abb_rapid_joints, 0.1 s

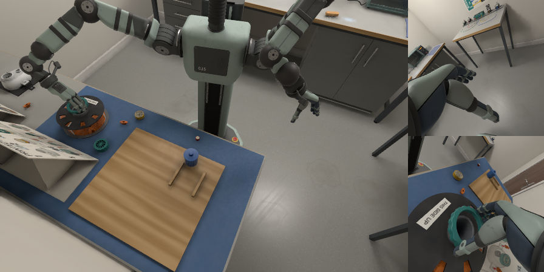R joints 158 56 -24 72 10 -79 -131, 375 -533 929, -1 1 -100, 24 97 1, 79, tips 12 -8 104, 18 85 105, 4 83 105, -11 78 102. L joints 170 21 20 132 82 -34 92, 330 377 1041, 25 16 -96, 54 -84 0, 81, tips 13 10 103, 18 -89 104, 3 -89 105, -11 -90 102. Torso joints 662. Base. Camera 900 116 1631, -57 -10 -82, -20 98 2
T_ROB_R: MoveAbsJ [157.6,55.7,-24.1,71.8,10.3,-78.8,-131.1], vmax, fine, tool0;
T_ROB_R: g_MoveTo 79.2;
T_ROB_R: Set_thumb [12.4,-7.9,104.0];
T_ROB_R: Set_index [17.9,84.5,105.2];
T_ROB_R: Set_middle [3.5,83.2,105.0];
T_ROB_R: Set_ring [-10.8,77.8,101.9];
T_ROB_L: MoveAbsJ [170.0,20.7,20.0,131.6,81.9,-34.3,91.9], vmax, fine, tool0;
T_ROB_L: g_MoveTo 80.6;
T_ROB_L: Set_thumb [12.6,10.3,103.3];
T_ROB_L: Set_index [17.8,-89.0,104.3];
T_ROB_L: Set_middle [3.3,-89.5,105.3];
T_ROB_L: Set_ring [-10.6,-90.1,102.1];
Set_torso [661.5];
Set_base [0.0,0.0,0.0];

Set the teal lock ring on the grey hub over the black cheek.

T_ROB_R: MoveAbsJ [156.6,56.1,-23.5,71.7,9.9,-77.9,-131.2], vmax, fine, tool0;
T_ROB_R: g_MoveTo 63.6;
T_ROB_R: Set_thumb [12.4,15.1,107.1];
T_ROB_R: Set_index [16.9,70.5,107.2];
T_ROB_R: Set_middle [3.4,74.4,105.1];
T_ROB_R: Set_ring [-10.6,76.3,101.9];
Set_base [0.0,0.1,0.0];
